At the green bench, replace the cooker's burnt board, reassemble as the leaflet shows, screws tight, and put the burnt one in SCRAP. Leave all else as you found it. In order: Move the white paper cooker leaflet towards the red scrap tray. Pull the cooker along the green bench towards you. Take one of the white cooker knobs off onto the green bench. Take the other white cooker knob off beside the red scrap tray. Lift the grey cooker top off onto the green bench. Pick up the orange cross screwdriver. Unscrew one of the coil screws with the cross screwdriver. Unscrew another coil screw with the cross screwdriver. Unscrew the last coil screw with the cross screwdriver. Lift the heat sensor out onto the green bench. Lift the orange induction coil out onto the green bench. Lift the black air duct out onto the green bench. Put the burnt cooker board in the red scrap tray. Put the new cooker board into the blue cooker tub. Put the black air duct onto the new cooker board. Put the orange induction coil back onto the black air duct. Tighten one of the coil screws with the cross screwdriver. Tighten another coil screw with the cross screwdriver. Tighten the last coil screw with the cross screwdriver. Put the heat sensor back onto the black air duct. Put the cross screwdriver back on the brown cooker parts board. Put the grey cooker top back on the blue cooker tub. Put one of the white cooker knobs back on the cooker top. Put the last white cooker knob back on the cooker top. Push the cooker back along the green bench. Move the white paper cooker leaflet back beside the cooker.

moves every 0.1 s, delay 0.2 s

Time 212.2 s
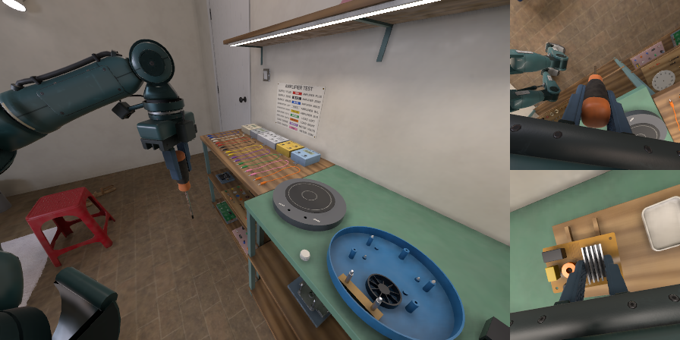C531 R681594283521593531553516417027e632545201 L456553333501600500524500597029e392525302

R439500527499491499500e501497507 Le500501500
R439500527499492499500e502496513
R439500527500492499500e502498518
R440501527499491499500e502499523
R440501527499491499500e502499527
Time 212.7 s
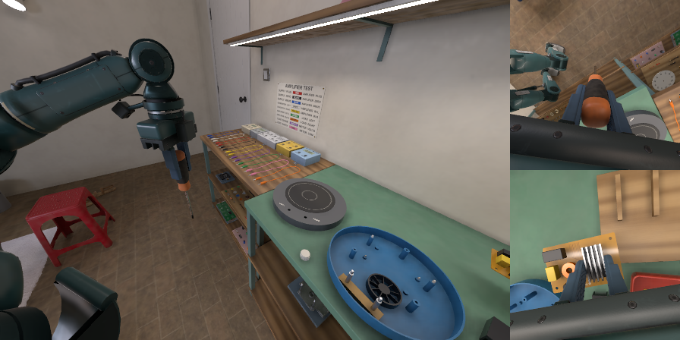C531 R646594298518593533566513426027e632544205 L456553333501600500524500597029e392525302

R439500527499491499500e500497533
R439501527499491499500
R439500527499491499500
R439501527499492499500
R439501527499492499500
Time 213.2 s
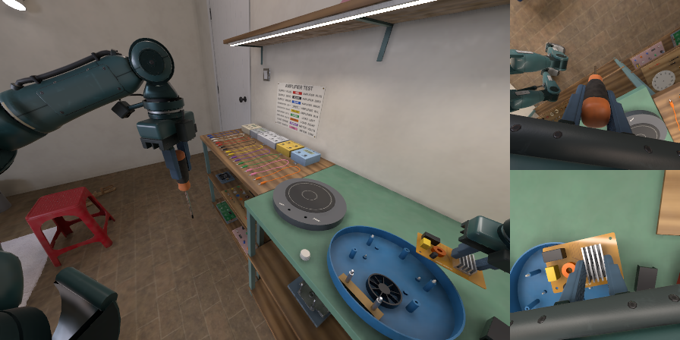C531 R614595312516593533578509438027e632543223 L456553333500600500524500597029e392525302

R439500527500491499500e485497550
R439500527500491499500e482495549
R440500527499491499500e477496550
R439501527499491499500e472498550
R440500526499492499500
